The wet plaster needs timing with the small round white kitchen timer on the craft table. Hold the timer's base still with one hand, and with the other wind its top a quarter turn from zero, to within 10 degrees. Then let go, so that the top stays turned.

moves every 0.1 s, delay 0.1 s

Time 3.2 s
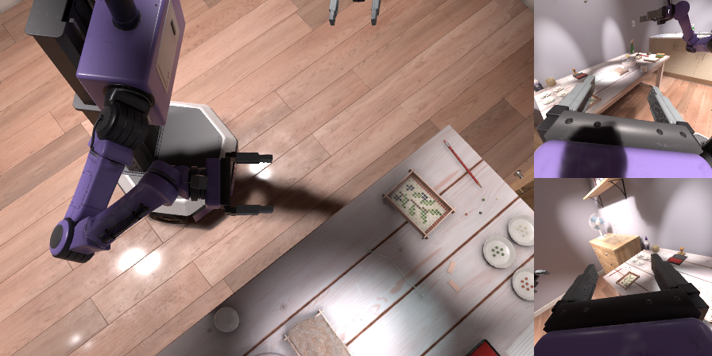C572 R505748327600507502501508400094e389799308 L556777442483507402406527519094e490747522

hold
R498506493 L500501497500499502500
R494517481499500502500 L499502494500498505500
R489530467499500503500 L499504488500496509500
R485541456499499504500 L498505483500495513500
R482548449499499505500 L498506479500493516500
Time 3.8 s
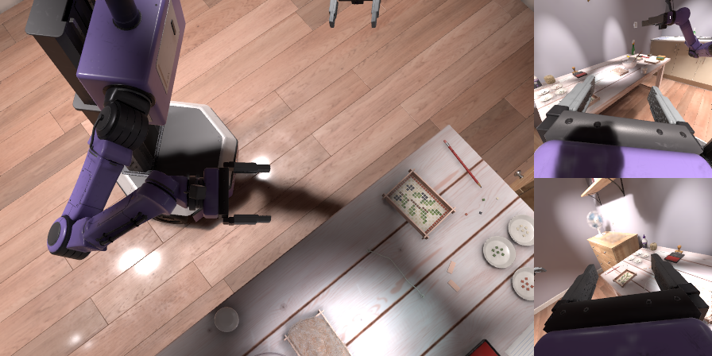C572 R502755320600509502501507400094e384804312 L556778439485506401403520516094e490747522

R481552446499499505500 L498507477500493517500
R479554447499500505500 L499507477500492518500
R477555448499500505500 L499508477500492518500
R474555450498500506500 L499508477500492518500
R471556452498499506500 L498508477500492518500
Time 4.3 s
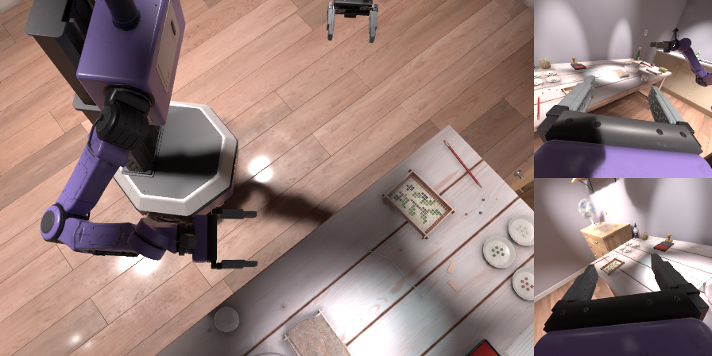C572 R494775299599516502501506400094e375814322 L555780431494503400400497506094e490745520

R469557454498499506500 L498508477500492518500
R467558456498499506500 L498508477500492518500
R465558458498499506500e486507519 L498508477500492518500
R463558461498500506500 L498508477500492518500
R461559464499499506500e480490515 L498508477500493518500e501495488
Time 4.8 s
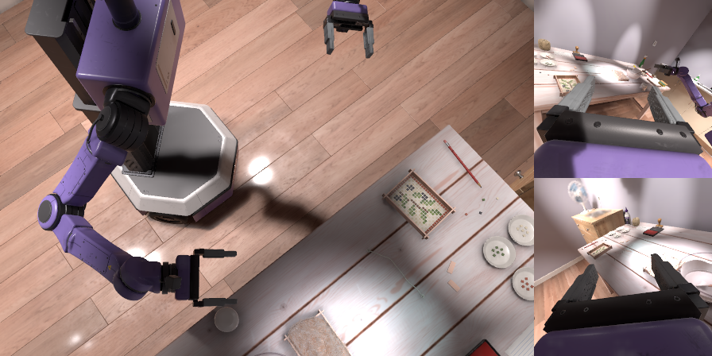C572 R482797283597523503502503400094e370818331 L554783422504503400404474496094e490744517

R459558466499500506500e473474511 L499508477500493518500
R456558469498499506500e470459506 L499509477500493518500
R454558471498500506500e473457504 L498509477500492518500
R453559474498500506500e479462503 L498509478500492518500
R453559476498500506500e487473502 L498509478500492518500
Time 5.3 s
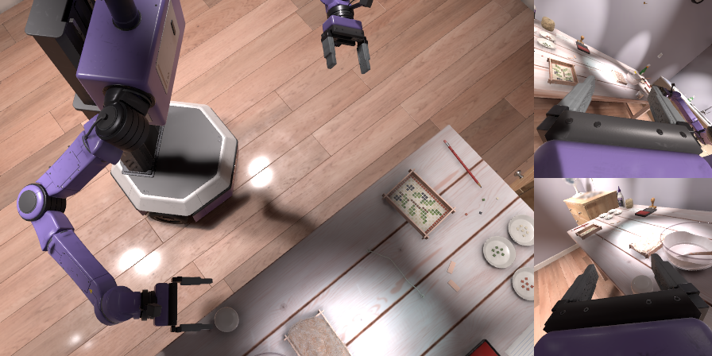C572 R466819271595530504503502400094e360807334 L554787413512505401414452487094e490742513

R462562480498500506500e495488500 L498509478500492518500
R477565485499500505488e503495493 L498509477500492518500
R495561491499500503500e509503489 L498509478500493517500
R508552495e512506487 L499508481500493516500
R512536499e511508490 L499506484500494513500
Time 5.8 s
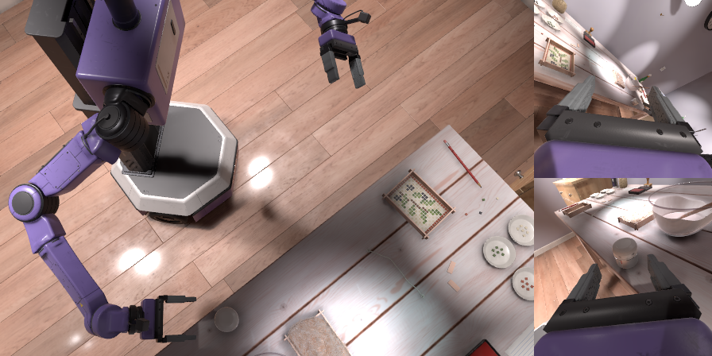C572 R457842265594535503504500400082e361804332 L553790404520509402429433479094e491742508

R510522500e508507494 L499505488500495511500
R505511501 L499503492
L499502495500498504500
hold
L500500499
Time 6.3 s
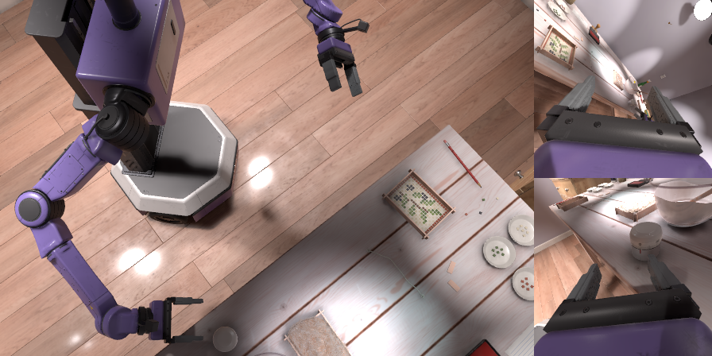C572 R460848265593536503503500400082e363806331 L553791401524511404437426476094e491741506

hold
R500500500
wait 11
R508501486500503500500
R515502472500506500500
R521503462500508500500
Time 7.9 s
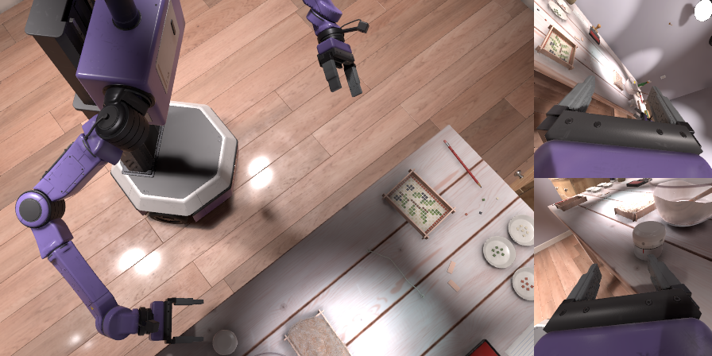C572 R461848262593536501501500400082e364807329 L553791401524511404437426476094e491741506

R521503462500508500500
R516502472500507500500
R509501482
R504500492
hold
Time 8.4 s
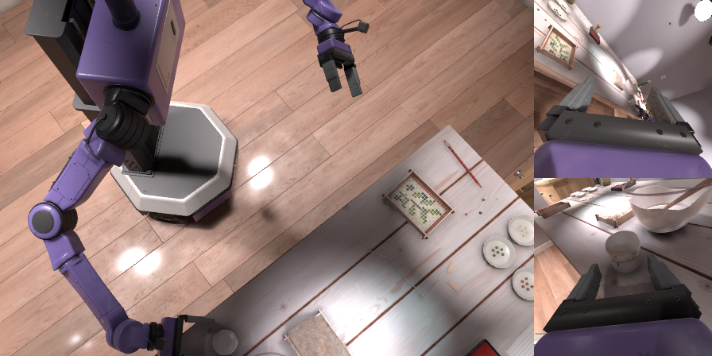C572 R467849252593535494494500400082e371809324 L553791401524511404437426476094e491741506

hold
hold
hold
R512506499
R523511497
R530513497
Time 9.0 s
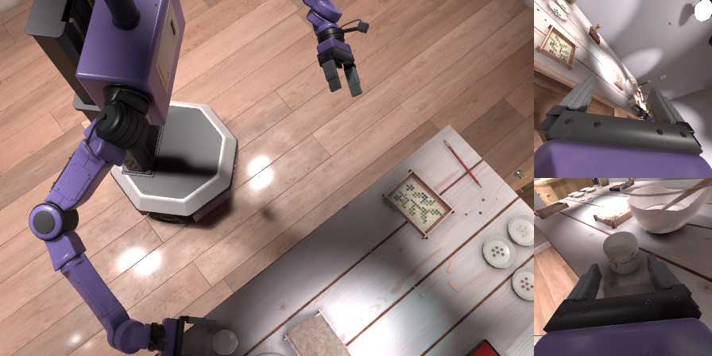C572 R468850252593536494493500400082e371809323 L553791401524511404437426476094e491741506

R527511497
R518507498
R509503500
Re501497497
R502501500500500501460
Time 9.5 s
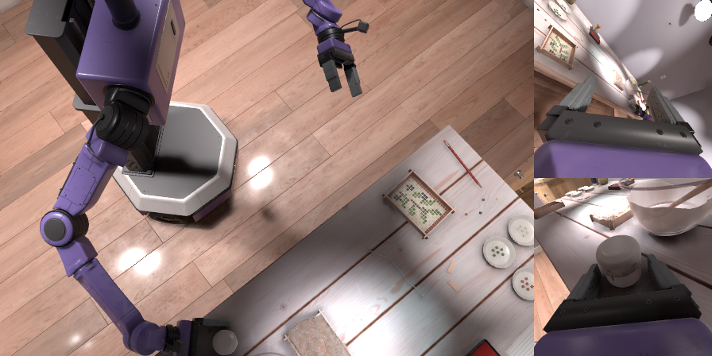C572 R476853251593535493493500400082e377811320 L553791401524511404437426476094e491741506

R501501500500500501460
R501501500500500500460
R500501500500500500460
R500501500500500500490
R500501500500500500490
R500501501500500500490
hold
